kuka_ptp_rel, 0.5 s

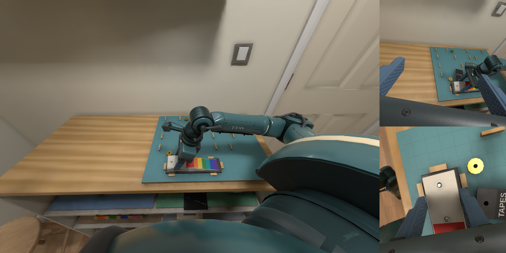R joints 51 58 -58 130 -109 79 5, 374 -152 55, 18 33 -93, 87 -49 -1, 49. L joints 76 47 -13 136 -88 91 38, 344 134 422, 63 -66 -41, -72 -70 3, 110. Torso joints 379. Base. Head -31 40. Camera 102 -44 467, 66 -39 -64, -51 -86 0

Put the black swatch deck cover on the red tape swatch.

R: PTP_REL {A1 1.20, A2 -0.06, A3 0.80, A4 0.39, A5 1.48, A6 1.24, A7 0.44}
R: GRIP(65.7)
